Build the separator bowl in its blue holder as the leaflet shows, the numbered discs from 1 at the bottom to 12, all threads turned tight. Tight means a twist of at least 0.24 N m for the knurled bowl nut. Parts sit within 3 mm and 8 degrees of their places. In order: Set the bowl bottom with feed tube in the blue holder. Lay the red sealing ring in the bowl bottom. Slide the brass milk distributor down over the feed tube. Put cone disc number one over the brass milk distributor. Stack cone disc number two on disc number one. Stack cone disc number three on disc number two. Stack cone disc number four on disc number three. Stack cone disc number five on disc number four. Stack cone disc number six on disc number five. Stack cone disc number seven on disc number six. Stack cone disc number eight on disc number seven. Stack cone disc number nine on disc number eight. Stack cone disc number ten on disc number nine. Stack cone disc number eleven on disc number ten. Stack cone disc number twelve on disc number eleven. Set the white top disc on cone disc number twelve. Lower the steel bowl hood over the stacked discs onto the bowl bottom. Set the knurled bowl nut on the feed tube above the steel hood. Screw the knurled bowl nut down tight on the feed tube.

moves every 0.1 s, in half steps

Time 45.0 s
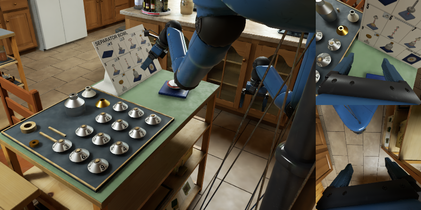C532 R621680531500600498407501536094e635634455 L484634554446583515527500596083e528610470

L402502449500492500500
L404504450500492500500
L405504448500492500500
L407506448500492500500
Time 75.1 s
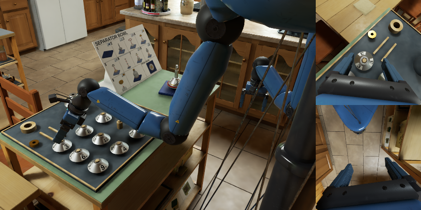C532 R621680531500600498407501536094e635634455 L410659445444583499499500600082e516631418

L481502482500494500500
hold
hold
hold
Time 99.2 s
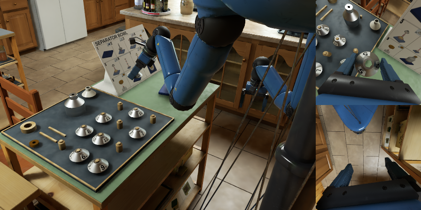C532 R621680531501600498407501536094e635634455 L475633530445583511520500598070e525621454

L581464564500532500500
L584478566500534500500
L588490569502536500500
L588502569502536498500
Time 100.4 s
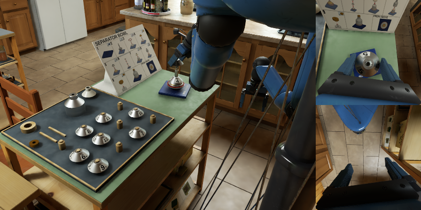C532 R621680531500600498407501536094e635634455 L524635569458582538566500575070e543610470

L505500505
hold
hold
hold
hold
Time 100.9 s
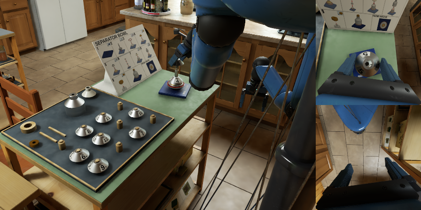C532 R621680531500600498407501536094e635634455 L524635570458582538566500575070e543610471

L500516498
L501532496
L500542498
L500544498
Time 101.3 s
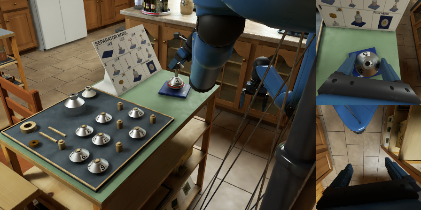C532 R621680531500600498407501536094e635634455 L525641569458582538566500575070e543611470

L500544498
L500544500
L500544500
L500544498
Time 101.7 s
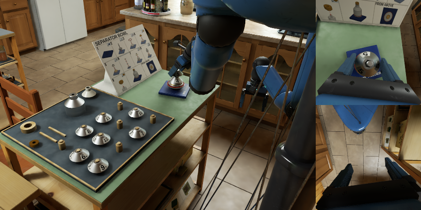C532 R621680531500600498407501536094e635634455 L525651569458582538566500575070e543613468

L500540498
L500532500498500500511
L500518500
hold
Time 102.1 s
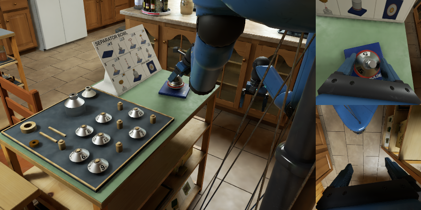C532 R621680531500600498407501536094e635634455 L525658569458583537566500575070e543613468

L500500498
hold
hold
hold
hold
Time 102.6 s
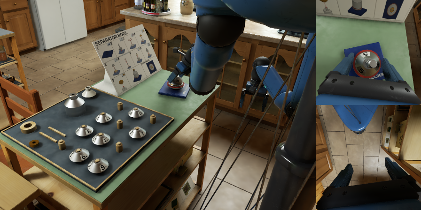C532 R621680531500600498407501536094e635634455 L525658569458583537566500575081e543613468

L507484493
L517466485
L526446473502498500500
L527430459
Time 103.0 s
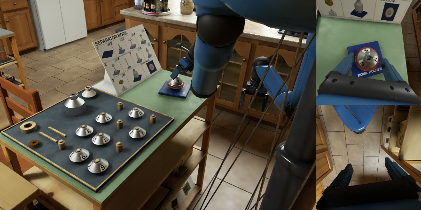C532 R621680531500600498407501536094e635634455 L529650565458583537565500576081e544615465

L511432437500492500500
L490444420498486500500
L463472413498484500500
L440494412500480500500
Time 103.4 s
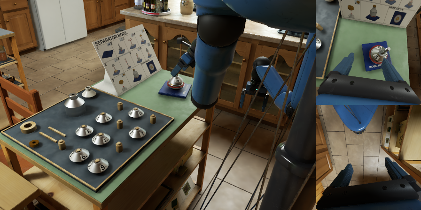C532 R621680531500600498407501536094e635634455 L525640547455583533558499581081e544621456

L428508414500478502500
L426514415498478502500
L427516416498478500500
L429514416500478500500
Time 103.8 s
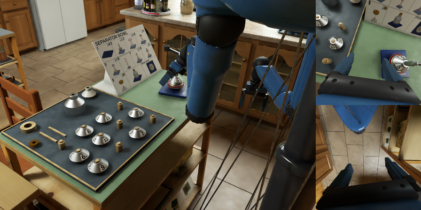C532 R621680531500600498407501536094e635634455 L509643529450583525544499590081e539628443

L429514416500480500500
L430514414500480502500
L429514416500478502500
L429514416498478500500
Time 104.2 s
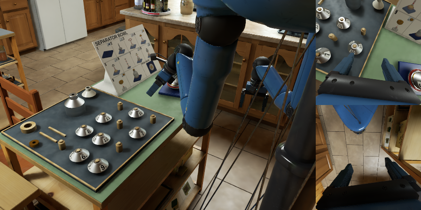C532 R621680531500600498407501536094e635634455 L494646510447583517529499596081e536632430

L431514416498480500500
L431512416500480502500
L431512416500478502500
L431514416500478500500
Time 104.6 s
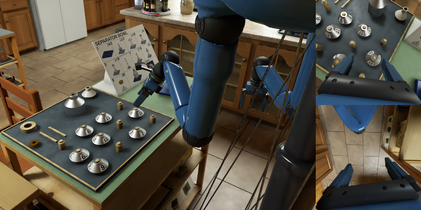C532 R621680531500600498407501536094e635634455 L479649491445583508514499599081e535634419

L431514418500480500500
L431512416500480502500
L431512416500480502500
L431514416500480500500
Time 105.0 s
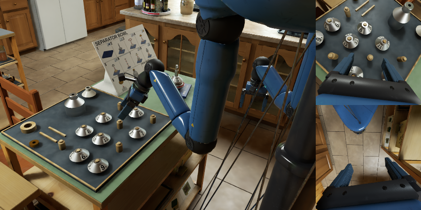C532 R621680531500600498407501536094e635634455 L464652473444583500499499600081e537634412

L433514419498480500500
L431514416498478502500
L431514416500478502500
L431514416500480500500
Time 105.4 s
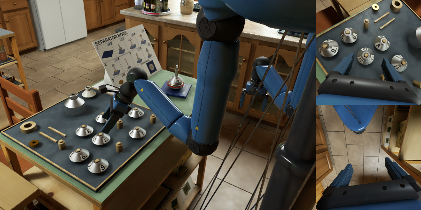C532 R621680531500600498407501536094e635634455 L449655454445583491483499599081e538634410

L431512416500480500500
L433512419500480502500
L434512423498480502500
L437512428498482500500
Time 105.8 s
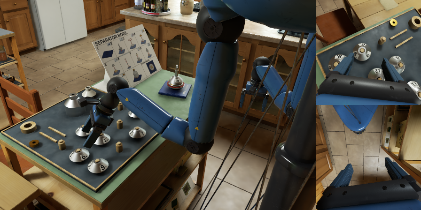C532 R621680531500600498407501536094e635634455 L435658436447583483468500595081e535634411

L452508443500486500500
L469504463500490502500
L483502482
hold
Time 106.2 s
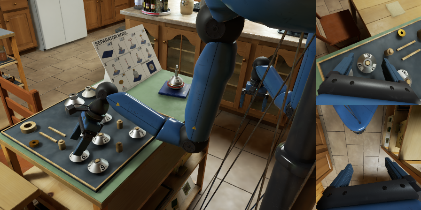C532 R621680531500600498407501536094e635634455 L429660429448583480463499593081e531634412

hold
L500498500
hold
hold
L498512500
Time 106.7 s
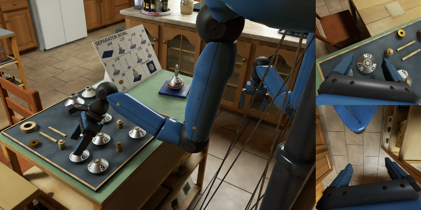C532 R621680531500600498407501536094e635634455 L429659429448583479463500593081e531634412

L498524502500500498500
L498534502
L498540502
L500538500
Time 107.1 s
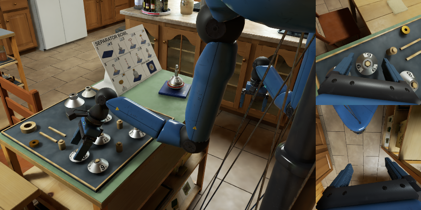C532 R621680531500600498407501536094e635634455 L428666429449583480463500593081e531634412

L502528498
L502514498
L500504500
hold
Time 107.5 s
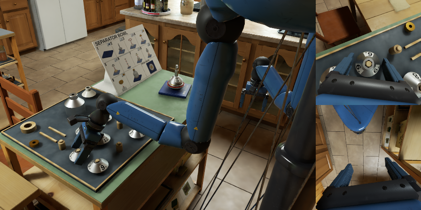C532 R621680531500600498407501536094e635634455 L429670429448583480463500593081e532634412

L500500500500500500481
hold
hold
hold
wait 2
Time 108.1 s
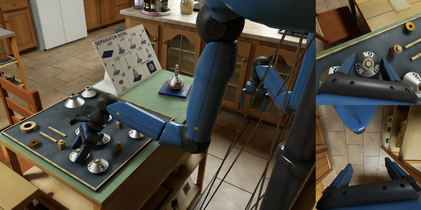C532 R621680531500600498407501536094e635634455 L429670429448583480463500593070e532634412

hold
hold
L500480500500500500490
L502458502
L512444519500504500500
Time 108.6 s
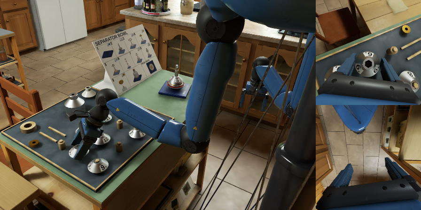C532 R621680531500600498407501536094e635634455 L429665430448583480463500593070e532634412

L526438540498508500500
L544450564498512500500
L554468583500516500500
L561476590500518500500
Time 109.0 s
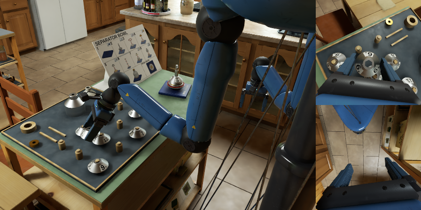C532 R621680531501600498407501536094e635634455 L439655445446583484473501596070e533634413

L563478592500518498500
L563478592502518498500
L561478590502520498500
L561478590500520500500
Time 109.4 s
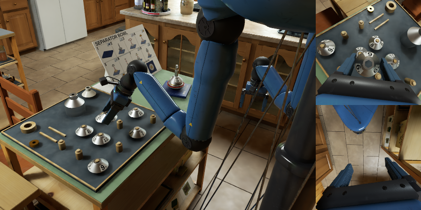C532 R621680531501600498407501536094e635634455 L453650465445583492487500599070e533634415

L563478592500518500500
L563478592500518498500
L563478592500518498500
L563476592502518498500
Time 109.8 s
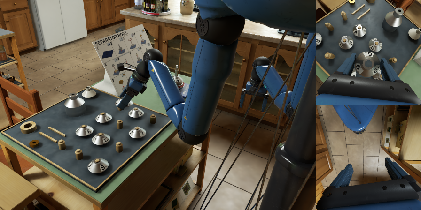C532 R621680531501600498407501536094e635634455 L466645485445583500500500600070e532633421

L563476592502520500500
L563478592500520500500
L563476592500518498500
L563476591500518498500
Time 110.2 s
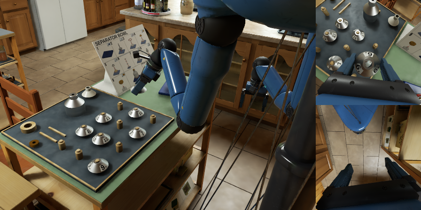C532 R621680531501600498407501536094e635634455 L480640506445583508514500599070e531631433

L563478591500518500500
L563482591500518500500
L563482591502516498500
L563484591502514498500
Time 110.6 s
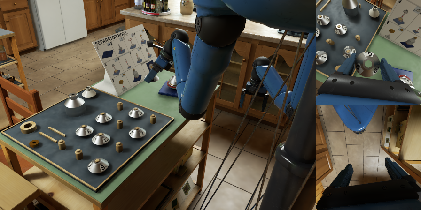C532 R621680531501600498407501536094e635634455 L494635526447583515526500596070e533626446

L563488591500512498500
L565492591500510500500
L565492591502510500500
L563496591502508500500
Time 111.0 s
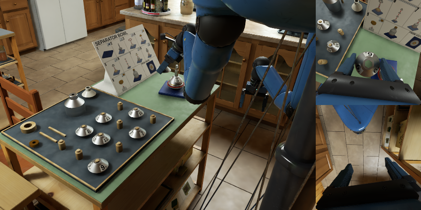C532 R621680531501600498407501536094e635634455 L508634546448583518534500594070e538618461

L563500591500506498500
L562502586500504498500
L555504579502504500500
L543504560
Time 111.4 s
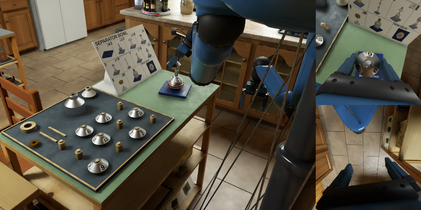C532 R621680531500600498407501536094e635634455 L521635565448583520536501593070e544607474

L528504541
L514502521500500498500
hold
hold
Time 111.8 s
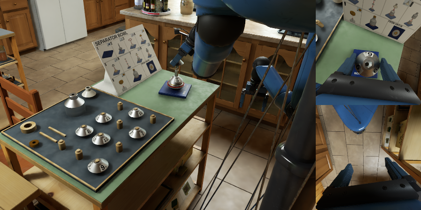C532 R621680531500600498407501536094e635634455 L523635569449583520536500593070e546601479

hold
L500500500
hold
L502502500
L502514498
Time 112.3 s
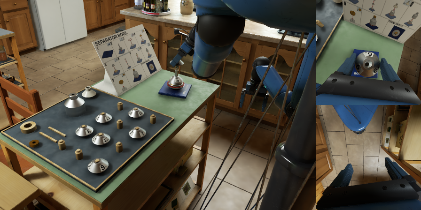C532 R621680531500600498407501536094e635634455 L523635569449583520536500593070e546601479

L503528496
L502540498
L502544500
L502544498
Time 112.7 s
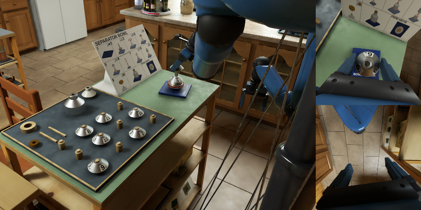C532 R621680531500600498407501536094e635634455 L524643569449583520536500593070e546603478

L500544498
L500544500502502500500
L500542500
L500538498500500500500
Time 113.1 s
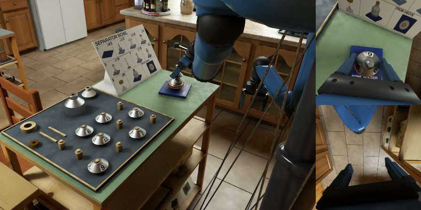C532 R621680531500600498407501536094e635634455 L524653569449583521537500593070e546604477

L500532500500500500511
L500518500
hold
hold
